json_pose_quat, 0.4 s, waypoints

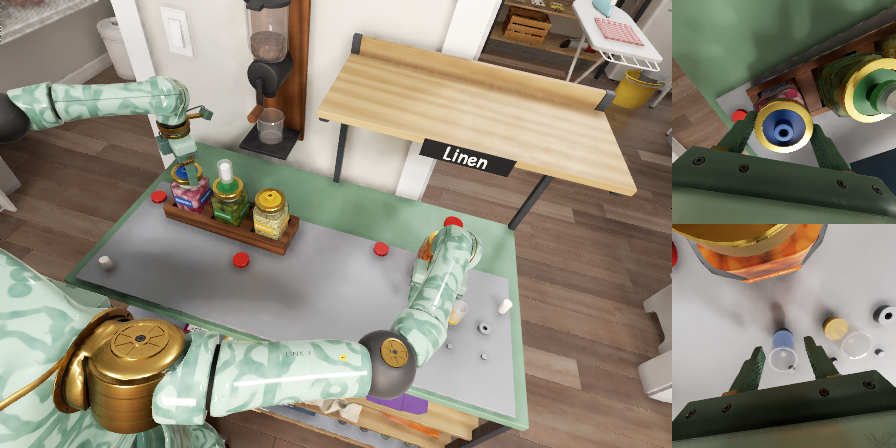R 478 -632 63, 0 0 -100, 0 -100 0, 55. L 592 25 153, 0 -1 -100, -63 -78 1, 73. Base. Camera -4 -460 802, 65 9 -75, 26 -96 11
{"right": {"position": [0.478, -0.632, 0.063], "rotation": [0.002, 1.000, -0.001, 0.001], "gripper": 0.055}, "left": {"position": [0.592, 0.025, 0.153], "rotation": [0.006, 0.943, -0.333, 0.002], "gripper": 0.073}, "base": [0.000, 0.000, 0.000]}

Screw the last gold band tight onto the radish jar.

{"right": {"position": [0.479, -0.631, 0.064]}, "left": {"position": [0.591, 0.027, 0.149], "rotation": [0.003, 0.705, -0.709, 0.001], "gripper": 0.063}}
